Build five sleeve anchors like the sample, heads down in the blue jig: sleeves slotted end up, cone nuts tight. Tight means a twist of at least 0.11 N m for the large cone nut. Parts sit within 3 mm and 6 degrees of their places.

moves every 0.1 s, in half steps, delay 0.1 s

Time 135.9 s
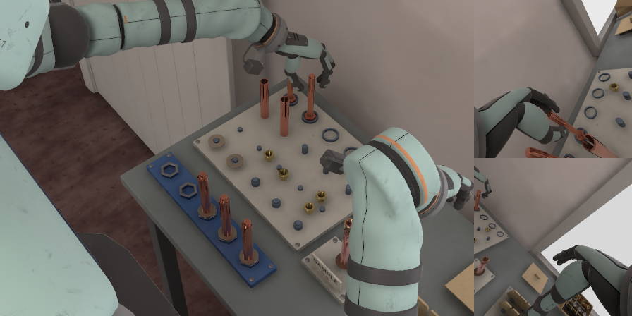C551 R554680373500600500580500560081t513490603i518589604m503590605e526686305 L530725475513599496403512480024t513479604i520442605m505443605e437666443

Lt500496500i500504500m500504500
L499498498
Lt500496500i500504500m500504500
Lt500496500i500504500m500505500
Li500504500
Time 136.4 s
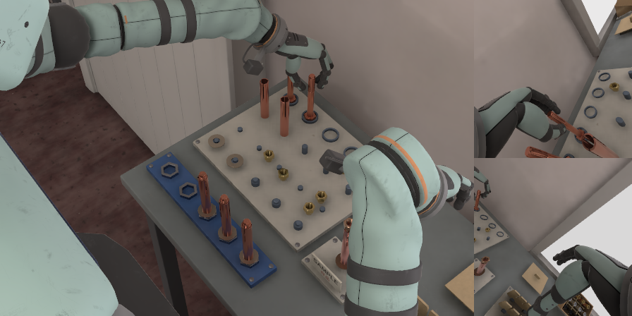C551 R554680373500600500580500560081t513490603i518589604m503590605e526686305 L530725475513599496403512480016t513475604i520446605m505447605e437666443

Lt500497500i500504500m500505500
Lt500496500i500505500m500505500
Li500505500m500505500
Lt500496500i500505500m500505500
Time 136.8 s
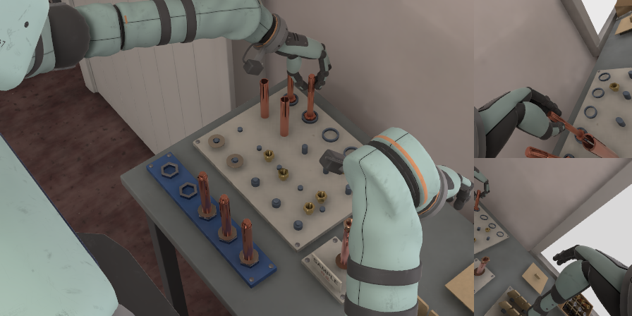C551 R554680373500600500580500560081t513490603i518589604m503590605e526686305 L530725475513599496403512480007t513471604i520451605m505452605e437666443

Lt500501500m500500499
Lt500496499i499501499m500501499
Lt501492497i499503498m500503498
Lt501489497
